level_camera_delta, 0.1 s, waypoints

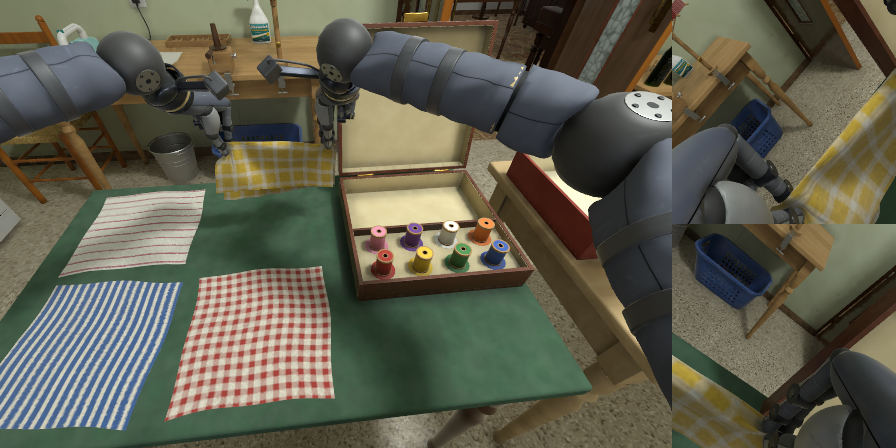R -15 314 551, -1 100 5, -10 -5 99, 0, tips 16 38 125, 24 49 125, 8 48 126, -10 43 56, -22 42 51. L -216 320 533, 2 100 8, -24 8 -97, 0, tips 16 -39 125, 19 -51 126, 6 -45 63, -10 -43 56, -22 -42 51. Base. Head 2 45. Camera 1320, 0 71 71, 100 0 0

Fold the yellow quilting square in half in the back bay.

R549492506494500500500t501524490i496489495m497488493r500500500l501499501 L548493507502500499500t501481492i501520491m500500501r500500500l501501501 B500500500 E497503
